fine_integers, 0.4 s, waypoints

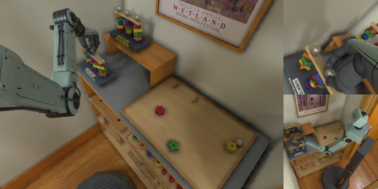R 636 277 173, 2 1 -100, 100 9 2, 16, tips 15 40 147, 31 74 149, 7 76 150, -13 50 71. Base. Camera 55 -283 678, 59 25 -76, 39 -92 0
63607,27750,17278,21172,23081,285,1571,1452,4001,14731,3097,7391,14904,698,7572,14970,-1339,4956,7090,0,0,0

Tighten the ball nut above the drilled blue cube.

63679,27825,17418,25226,18433,227,0,2510,6888,13641,2891,6192,14508,690,5914,14260,-1340,5046,6831,21,2,0
